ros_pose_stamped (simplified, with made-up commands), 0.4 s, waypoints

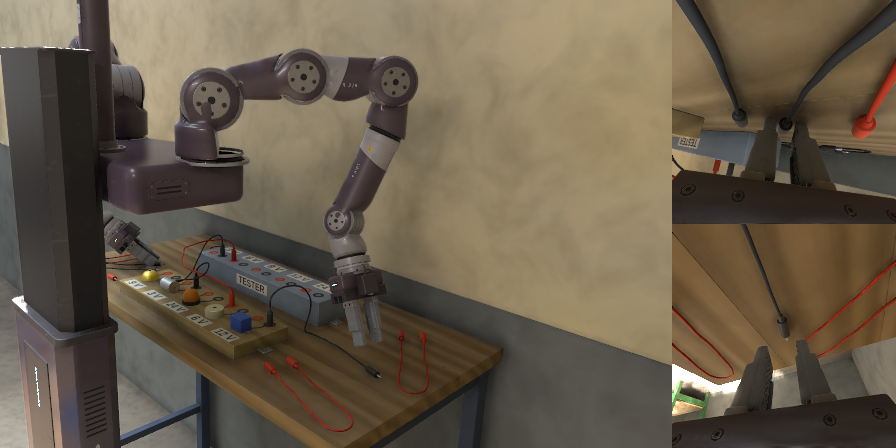R 235 -430 888, -11 -44 -89, 98 -22 -1, 27. L 224 361 838, 58 -51 -64, 66 75 0, 18. Base. Camera -512 -1049 1348, 70 67 -25, 70 -71 5
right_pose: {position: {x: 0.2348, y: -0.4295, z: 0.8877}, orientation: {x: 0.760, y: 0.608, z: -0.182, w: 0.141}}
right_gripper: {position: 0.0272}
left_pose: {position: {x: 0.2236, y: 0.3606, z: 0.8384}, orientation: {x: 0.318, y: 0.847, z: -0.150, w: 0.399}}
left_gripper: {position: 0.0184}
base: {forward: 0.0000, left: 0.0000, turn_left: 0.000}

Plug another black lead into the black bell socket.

right_pose: {position: {x: 0.2356, y: -0.4288, z: 0.8880}, orientation: {x: 0.760, y: 0.608, z: -0.183, w: 0.142}}
left_pose: {position: {x: 0.2240, y: 0.3600, z: 0.8355}, orientation: {x: 0.318, y: 0.848, z: -0.150, w: 0.396}}
left_gripper: {position: 0.0002}
base: {forward: -0.0001, left: 0.0005, turn_left: 0.000}
